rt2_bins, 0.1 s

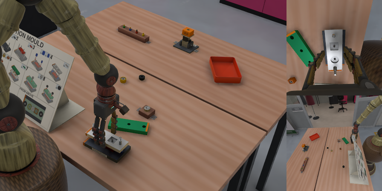R 372 -63 63, 0 -1 -100, -95 -32 0, 71. Base. Camera -245 -981 1100, 52 60 -61, 78 -62 5

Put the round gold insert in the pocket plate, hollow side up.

0 128 128 131 128 128 128 117 128 128 128
